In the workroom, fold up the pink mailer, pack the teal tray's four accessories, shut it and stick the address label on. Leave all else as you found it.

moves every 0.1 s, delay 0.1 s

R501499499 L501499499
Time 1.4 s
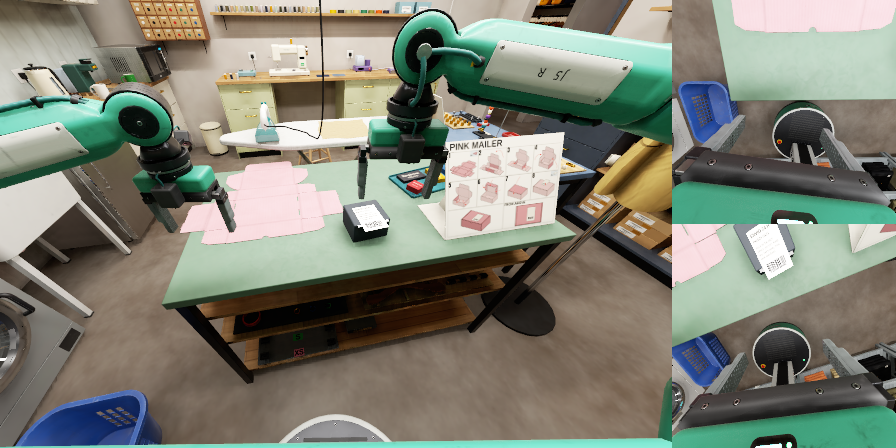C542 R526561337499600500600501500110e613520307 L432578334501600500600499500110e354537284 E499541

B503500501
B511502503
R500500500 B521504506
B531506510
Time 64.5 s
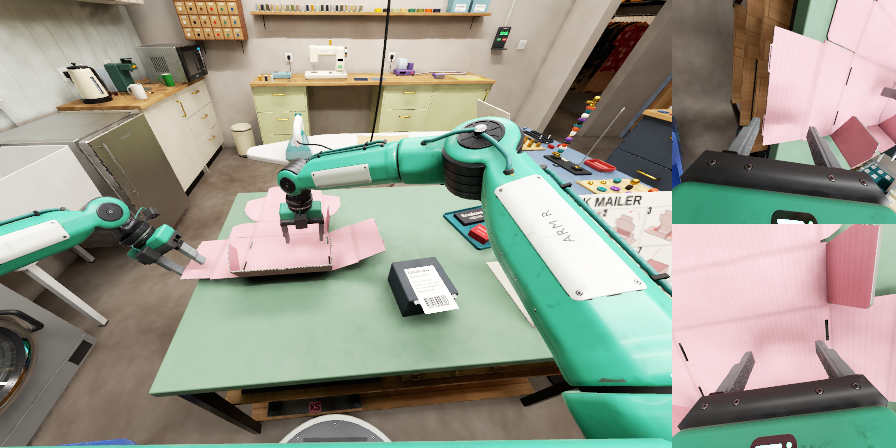C542 R475628369500600500600500508090e555542330 L403625347550587504586450508069e340561259 E499541

L504499499
R501502499 L503496499
R501504499e496503500 L502494499
R501506499e495503500 L502492500e501496503
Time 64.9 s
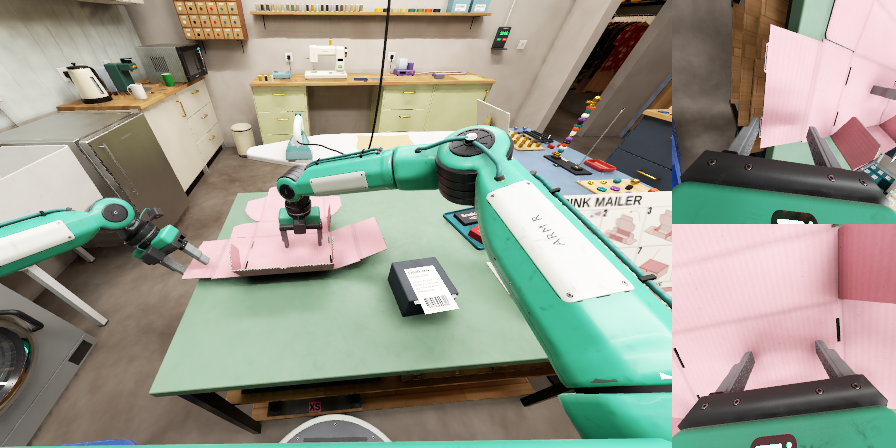C542 R475630369500600499600500507090e554543330 L404624346550587504586450508069e340561259 E499541

R501505499 L503489500
R501506499 L506480500
R501508499 L510471500
R501509499 L517465501
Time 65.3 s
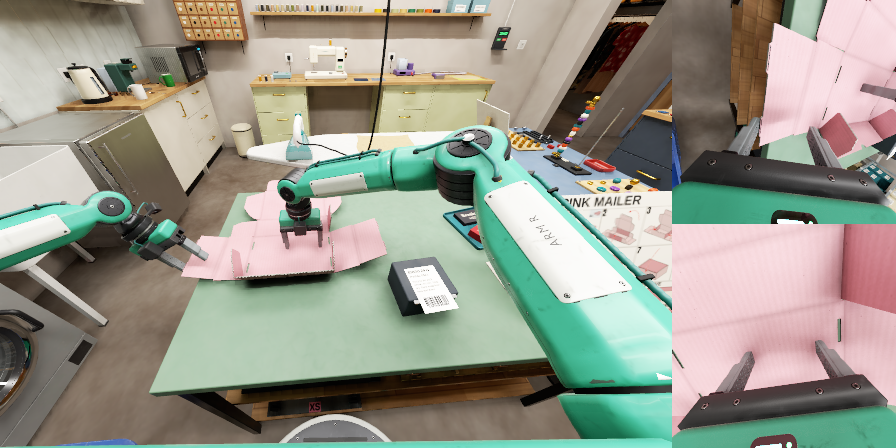C542 R475631370500600500600500507090e553543331 L406618347550587504586450508070e340558260 E499541

L523462503500500500500
L529461504
L535463504e507486519
L540468504
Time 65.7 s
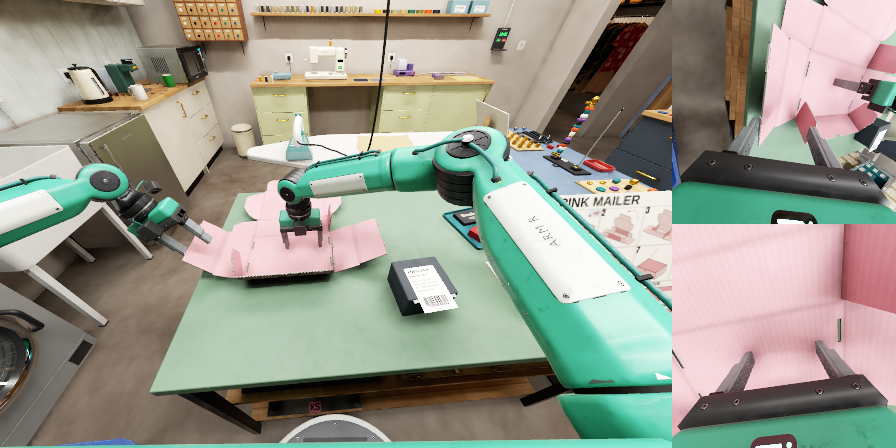C542 R475631370500600500600500507090e553543331 L416602348550587504586450508070e343554267 E499541

L537475507500500500503
L515490521501500503500
L491502538502500505500
L480509545502500506500
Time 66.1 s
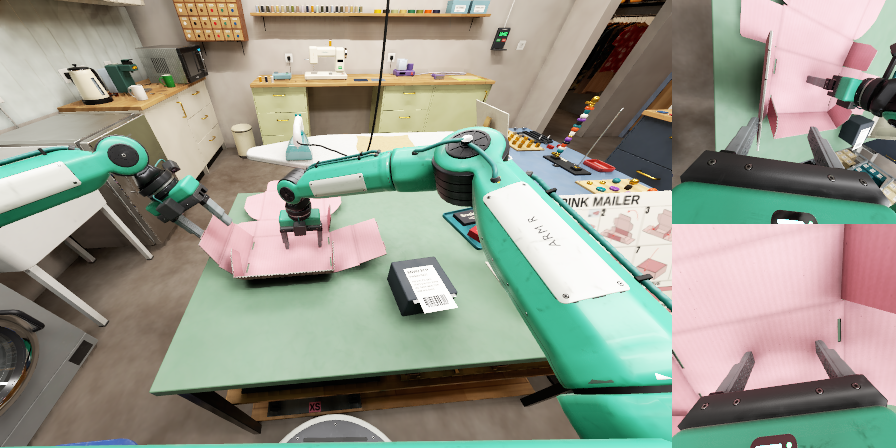C542 R474631370500600500600500507090e553544331 L426594355546588505588453507073e347551278 E499541

L480511546503500506503e515498527
L484514545503500506500e517497528
L487519544503499507500e519499529
L493526542502499506500
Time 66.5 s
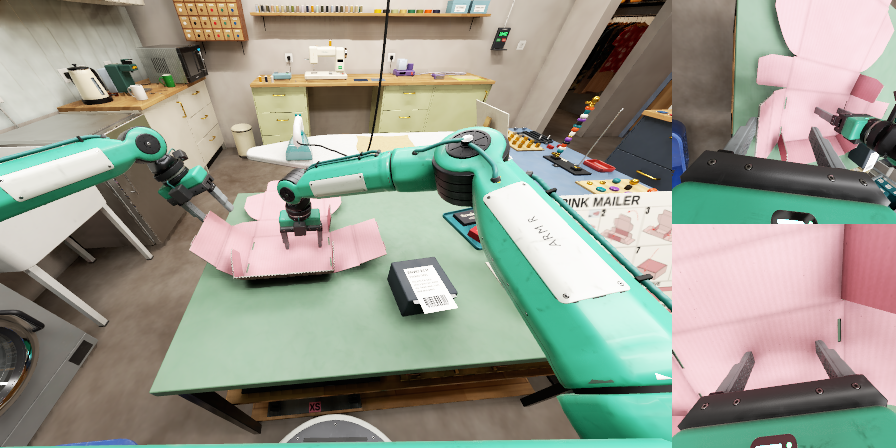C542 R474631370500600500600500507090e553544331 L418600375539592508592461506076e355550290 E499541

L498531537502500505503
L502535526
L504534514
L504528506
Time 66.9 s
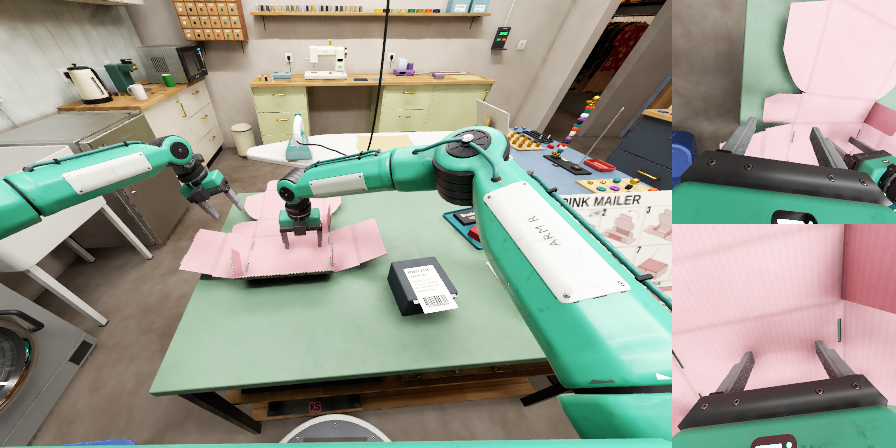C542 R474631369500600500600500507090e553543331 L418613389533594509594466506079e362555299 E499541

L504519503e505506506
L503510501
hold
hold
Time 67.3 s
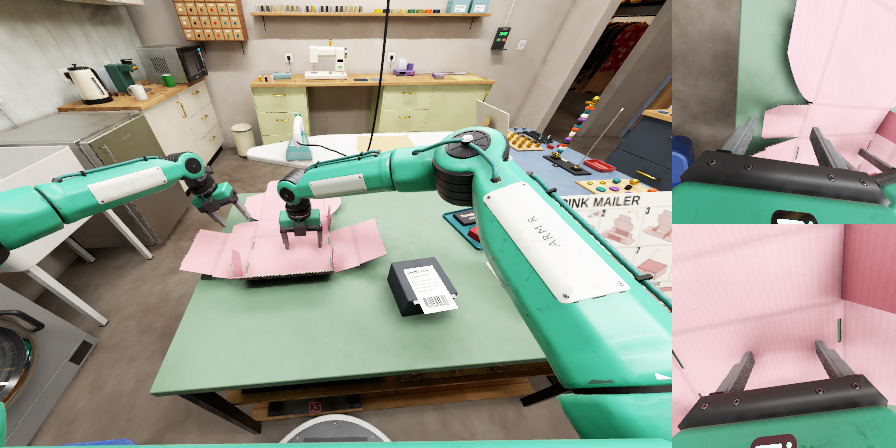C542 R474631369500600500600500507090e553544331 L419621390533594510594466506079e363557300 E499541

hold
L500499500
hold
hold
L500500500
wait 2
L501499500
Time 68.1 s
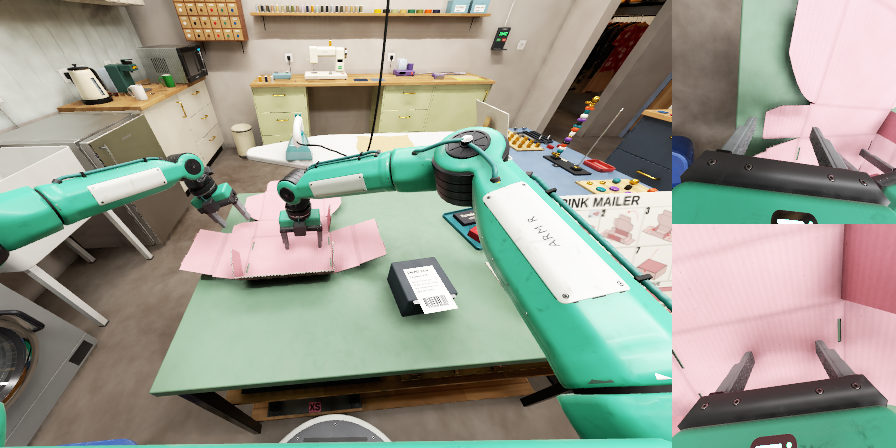C542 R474631369500600500600500507090e553544331 L419621390533594510594466506079e363557300 E499541

hold
L503505501501500505500
L507515502502498514500
L510518502502498516500
L508513502501499509500
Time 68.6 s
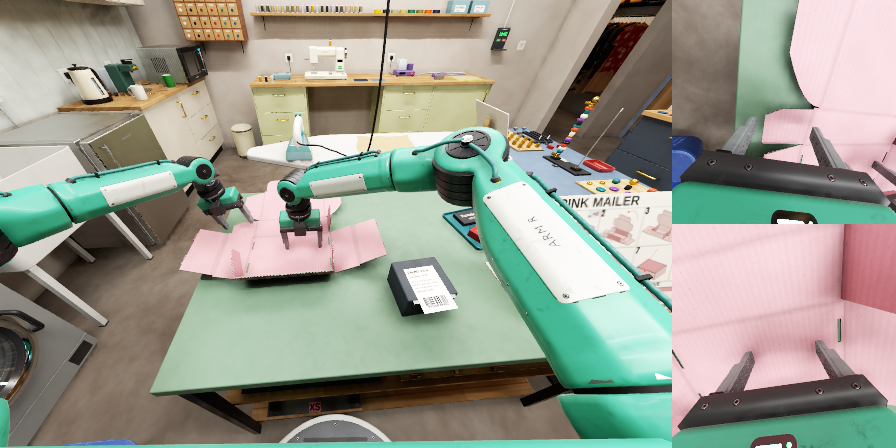C542 R474631369500600500600500507090e553544331 L421627391517598512598482507079e366556304 E499541

L506507501
L507502500
L507498500500500499500
L504494500500501497500
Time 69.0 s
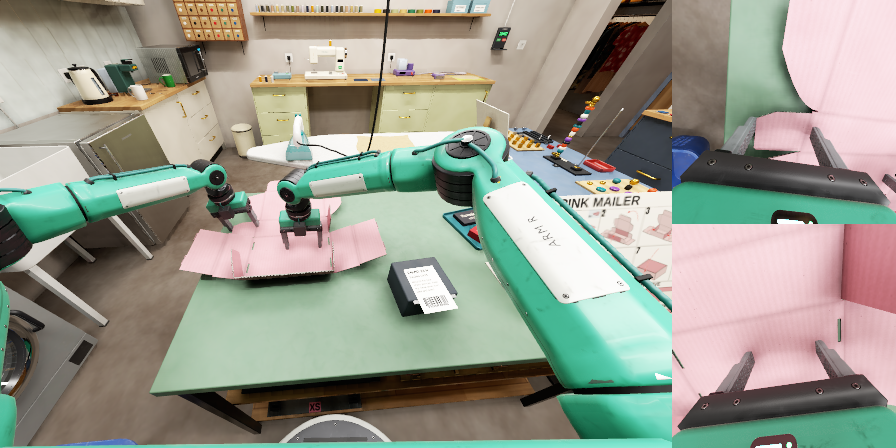C542 R474631369500600500600500507090e553543331 L423628391516598513598483508080e368556305 E499541

L503489499501501493500
L504486499501501489500e492502492
L505484498501502486500e491503491
L508481498502502483500
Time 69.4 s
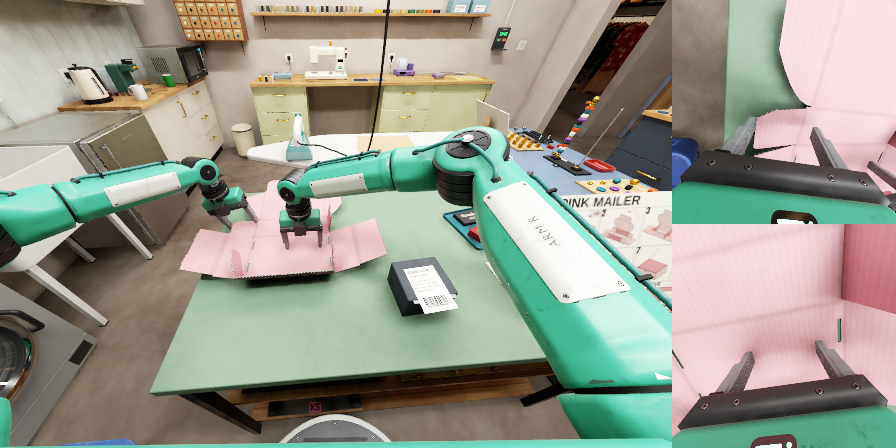C542 R475631370500600500600500507090e553543331 L423622391530595513595469506081e364556302 E499541

L514478499502502483500
L522477499501502486500
L527479500501501491479
L526485500
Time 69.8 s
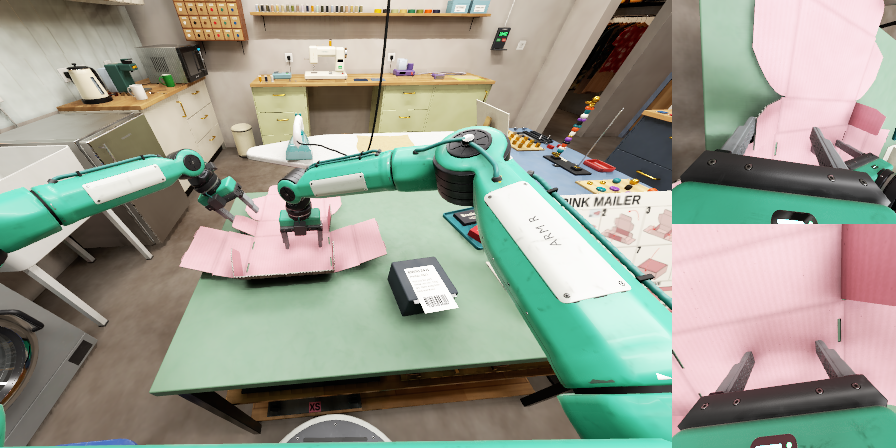C542 R474631369500600500600500507090e553543331 L431613390548587514587452503069e362558299 E499541

L524492501500500498471
L523500503499500499500e511499511
L522508505498500502479e516499516
L521516505496500505500e521499520
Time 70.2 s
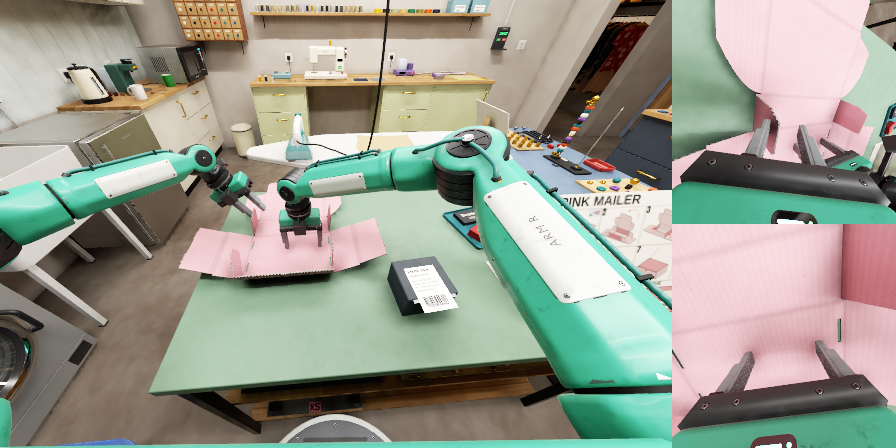C542 R474631370500600500600500507090e553543331 L441613391548587513587452503021e367556304 E499541

L519522505494499510492
L516525505494499517500
L513526503494499521500
L509524502494499520500
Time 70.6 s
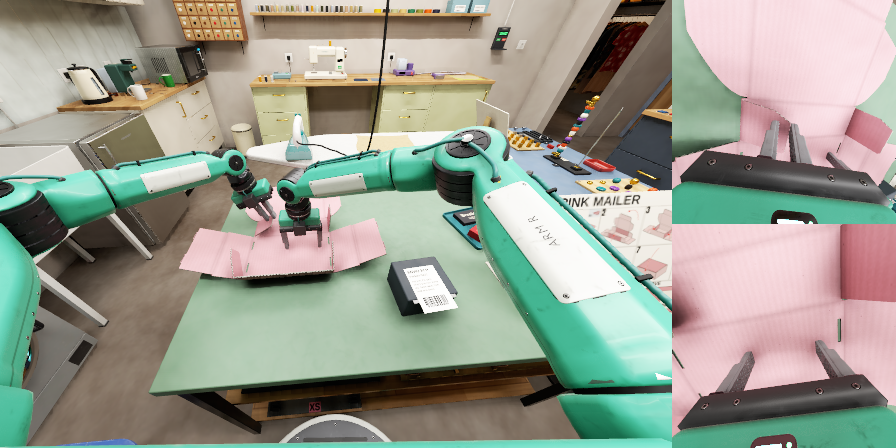C542 R474631369500600500600500507090e552543331 L448623393527596505596473508016e381554315 E499541

L504517501496500514500
L500508500498500507500
hold
hold
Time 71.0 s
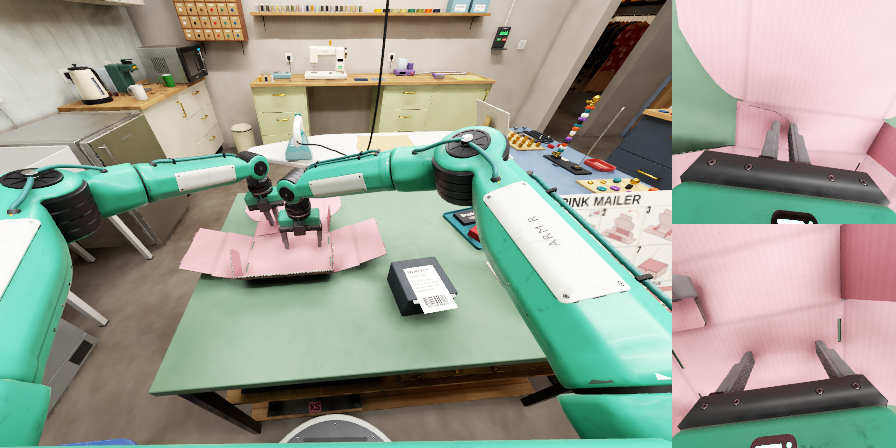C542 R474631370500600500600500507090e552543331 L449627394514599501599486509013e388553319 E499541

L497487499
L494472499e496486496
L494460495e493479493
L496458491500501500516e492480492
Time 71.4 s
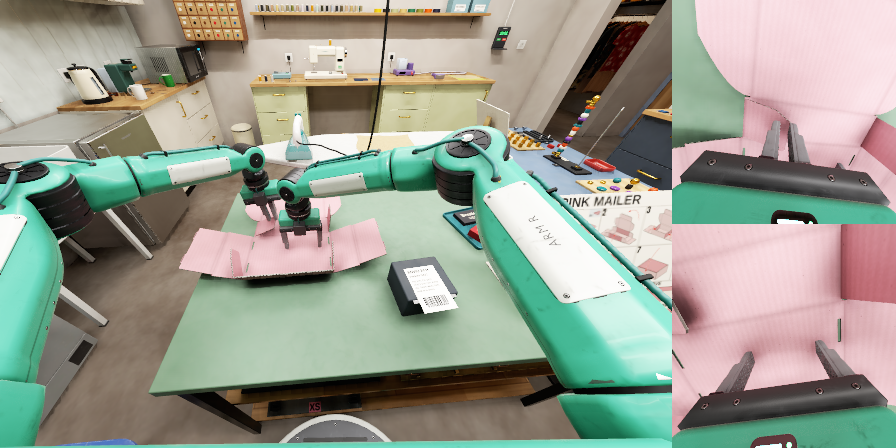C542 R474631369500600500600500507090e553543331 L447617393514599501599486509013e385548317 E499541

L497468493500507500500
L498480497500514500529
L496487498500525501500
L493489497500535501515
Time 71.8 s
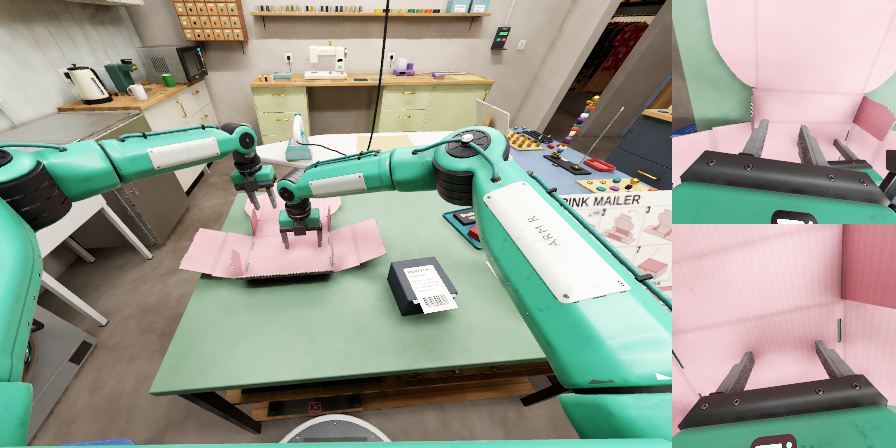C542 R474631369500600500600500507090e553543331 L445606391513599499598487487045e383544316 E499541

L491492497500539501500e502501501
L488495496501539501516e501499501
L487496496501539501500e500502501
L487498496500539501516e499502499
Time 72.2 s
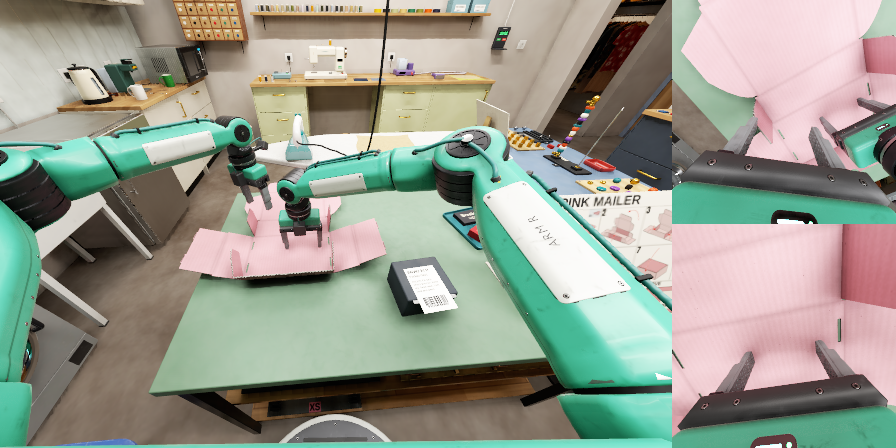C542 R474631369500600500600500507090e553543331 L439603389509599493569489428086e383544315 E499541

L486501496500539501500
L486501496501539501512
L488501497501535501500
L490501498500530501505
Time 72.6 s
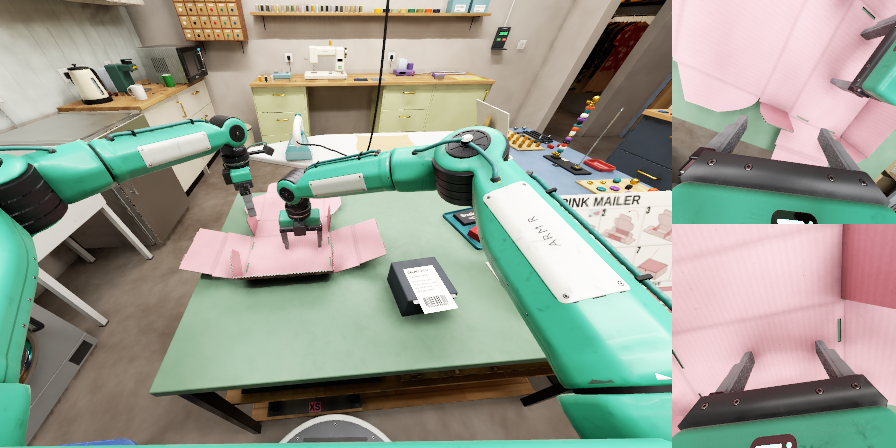C542 R474631369500600500600500507090e553543331 L434604388504600491526491404104e381546314 E499541

L493500498500523501500e500500500
L495500498501516501500e500498500
L498499499501508501500
L499500500500502500500
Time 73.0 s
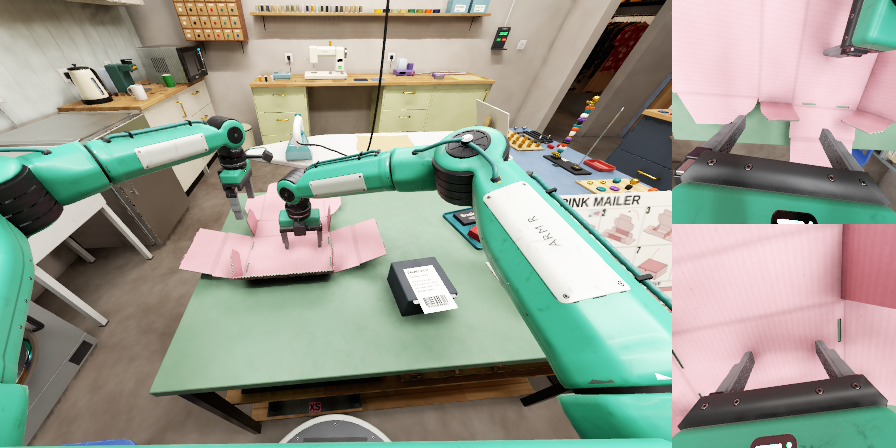C542 R474631369500600500600500507090e553543331 L431604387500600492500492400109e380545314 E499541

L500500500
hold
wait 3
L502500500
hold
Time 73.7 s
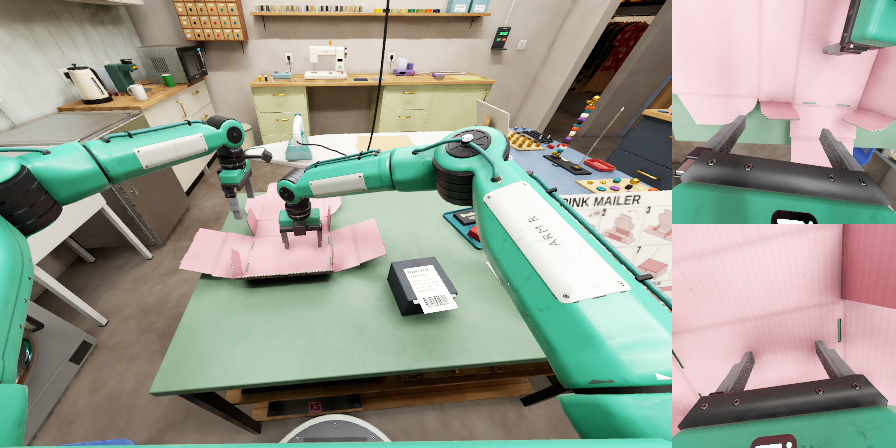C542 R474631369500600500600500507090e553543331 L431604387500600492501492400109e380546314 E499541

hold
hold
L501517498
L502533497500501501500
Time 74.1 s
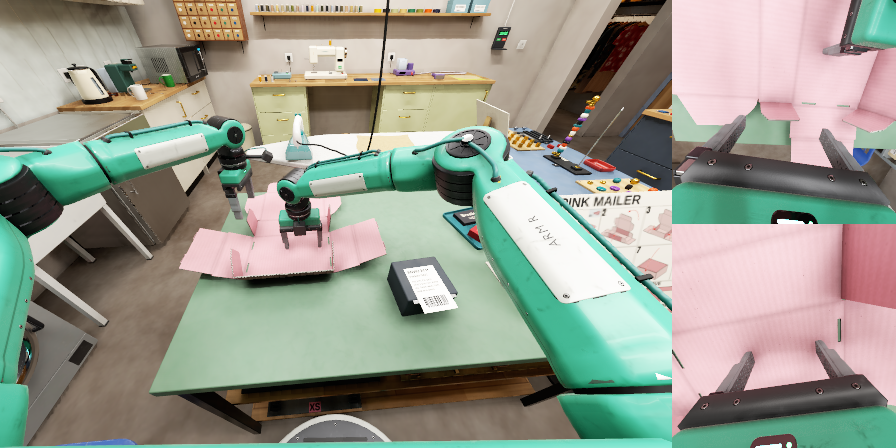C542 R474631370500600500600500507090e552543331 L431607387500600492501492400109e380547314 E499541

L502533496
L502523494e500507501
L501511492e497502498
L501498491
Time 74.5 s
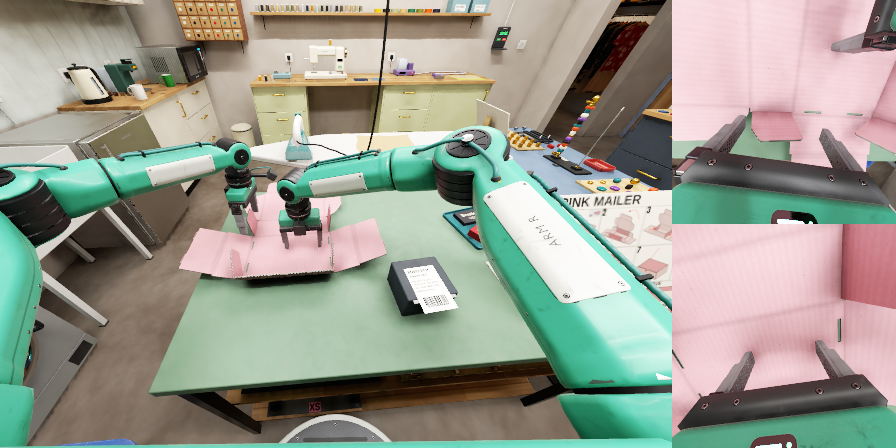C542 R474631369500600500600500507090e553543331 L432618384499600492500492400109e379551313 E499541

L502490488
L503484486
L503484483
L502485481
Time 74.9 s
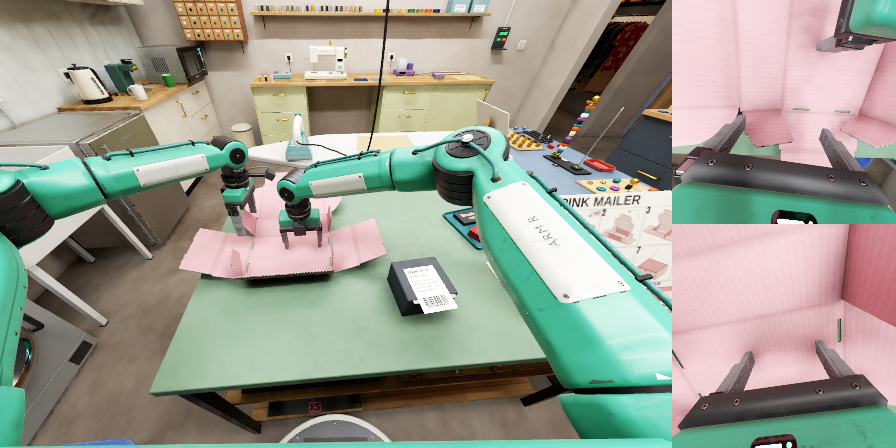C542 R474631369500600500600500507090e553543331 L433613378499600492500492400109e375549310 E499541

L502488479
L503491478
L503494477499499500500e491495491
L503496477e492496492
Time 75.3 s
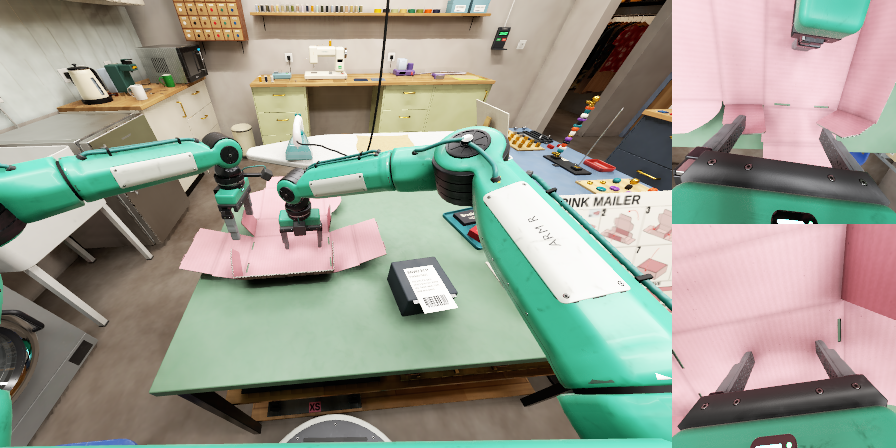C542 R474631370500600500600500507090e553543331 L433608369499600492501492400109e370546306 E499541

L503497477495500500500e495499495
L503498477491500499500e499500499
L503502480492500500500
L502504483
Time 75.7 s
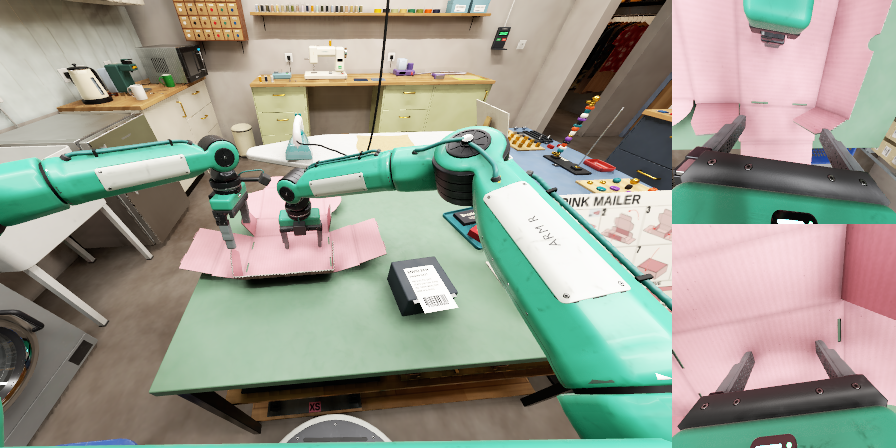C542 R474631369500600500600500507090e553543331 L434609358499598482501482402109e368546304 E499541

L501505489502500500500
L501504496505500500495
L502504501504499500500
L502503504501499500488
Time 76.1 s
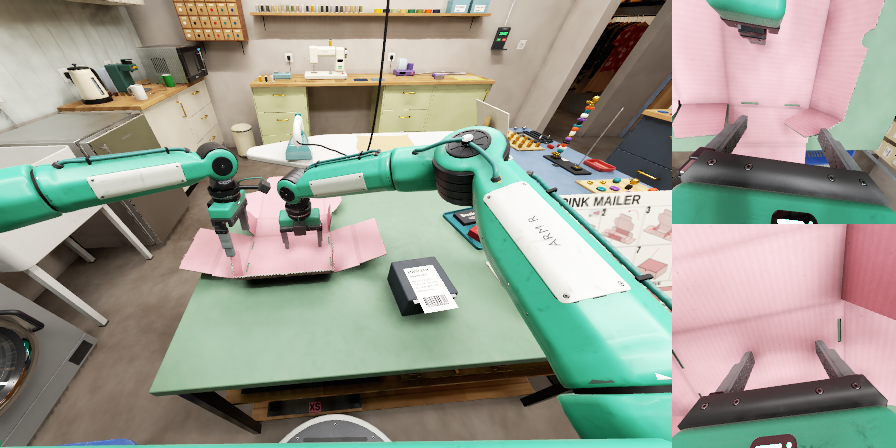C542 R474631370500600500600500507090e553543331 L435610357500599487501487401104e366547302 E499541

L502504506500498500500
L503504507501498500487
L503504506503497500500
L503504505505497500489
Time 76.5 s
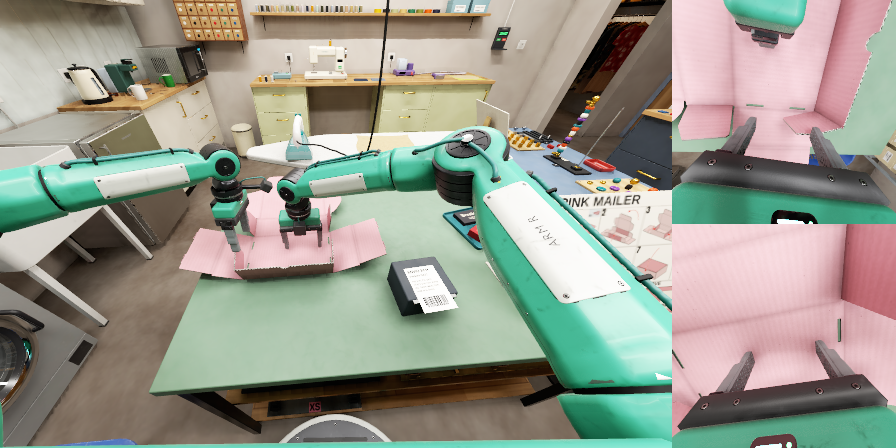C542 R474631370500600500600500507090e553543331 L435612360500599489505489401070e367547303 E499541

L502505505508497500500
R501505498 L502504504508497501489
R501487495 L502504502505498501500
R503466491
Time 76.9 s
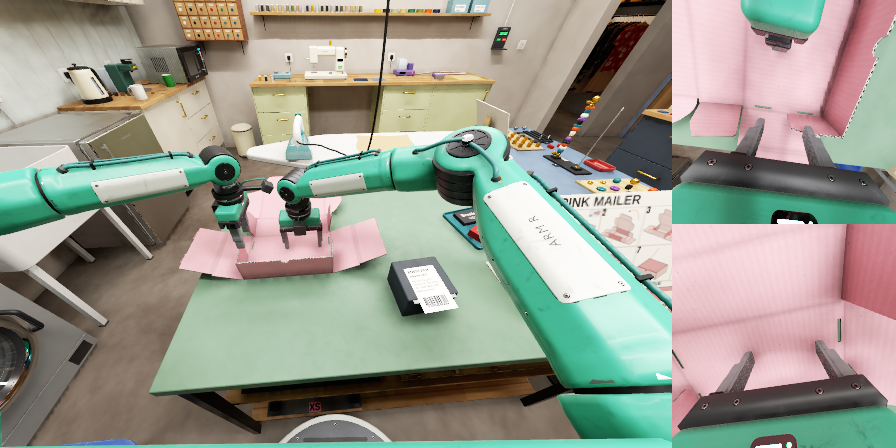C542 R475627368500600499600500507090e554542330 L436613361499600497508497400057e366547301 E499541

R508451490e513469494
R515451491501500500480
R528462494500500501500
R541476499499500502470
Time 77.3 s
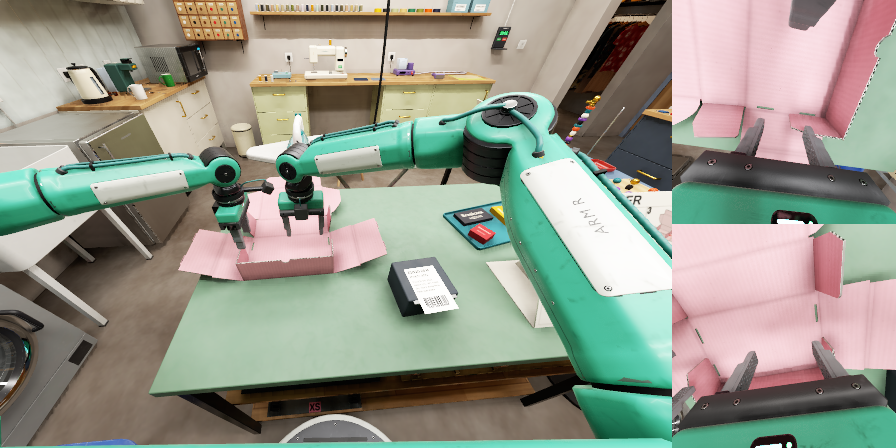C542 R481610365499600500600501507070e564529327 L436613361500600498508498400057e366547302 E499541

R547488502499500506500e551495494
R549496503499500509479e557502492 L501500499501500500500
R549499502499500510500e560510490
R549499503499500511479e558515488
